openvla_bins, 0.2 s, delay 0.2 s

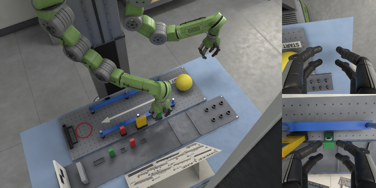R 106 110 1385, 5 52 85, 90 -39 18, 32, tips 18 -24 146, 18 24 146, -18 23 146, -18 -23 146. L 397 -238 1509, 5 52 85, 96 -28 11, 32, tips 18 24 147, 18 -24 146, -18 -24 147, -18 24 146. Base. Camera 1325, -5 -52 -85

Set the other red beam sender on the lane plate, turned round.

127 117 111 128 128 128 64 128 128 128 128 128 128 128 128 128 128 128 128 128 128 128 128 128 128 63 128 128 128 128 128 128 128 128 128 128 128 128 128 128 128
